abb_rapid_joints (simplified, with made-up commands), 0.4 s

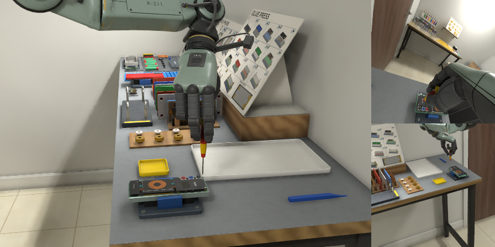R joints 7 44 41 -36 -109 122, 641 -206 144, -5 -9 -99, -69 -72 10, 1, tips 22 44 149, 32 66 150, 8 63 149, -13 50 71. Torso joints 824. Base. Camera 245 -787 425, 49 80 -35, 85 -52 0
MoveAbsJ [7.5,44.4,40.9,-36.1,-108.8,121.8], v10, fine, tool0;
g_MoveTo 1.3;
Set_thumb [21.5,44.4,148.5];
Set_index [31.7,66.5,150.4];
Set_middle [7.8,63.0,149.3];
Set_ring [-13.5,49.9,71.4];
Set_torso [824.2];
Set_base [0.0,0.0,0.0];

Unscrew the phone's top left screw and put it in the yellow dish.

MoveAbsJ [7.5,44.6,40.2,-36.1,-108.4,122.1], v10, fine, tool0;
g_MoveTo 0.0;
Set_thumb [22.5,48.0,147.5];
Set_index [29.3,60.8,148.2];
Set_middle [7.9,63.3,149.5];
Set_ring [-13.5,49.9,71.5];
Set_base [0.0,0.1,0.0];
